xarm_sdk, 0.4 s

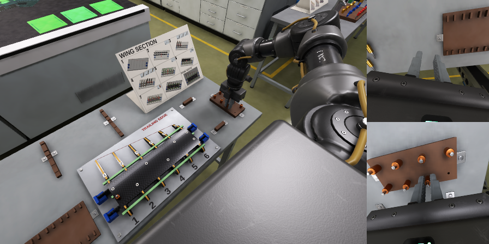R 437 -604 874, -1 0 -100, -100 -7 1, 12. L 371 449 973, 0 0 -100, -29 -96 0, 26. Base. Camera 108 -47 1519, 48 -39 -79, -63 -78 0
right.set_servo_cartesian([436.7, -604.3, 874.0, 179.6, -0.2, -86.2])
right.set_gripper_position(91)
left.set_servo_cartesian([370.9, 448.6, 973.0, -179.9, 0.0, -16.9])
left.set_gripper_position(199)
base.move(0.0, 0.0, 0.0)

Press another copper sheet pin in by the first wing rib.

right.set_servo_cartesian([436.8, -603.7, 900.3, 179.7, -0.2, -86.2])
right.set_gripper_position(3)
left.set_servo_cartesian([370.9, 448.5, 973.1, -179.9, 0.0, -16.9])
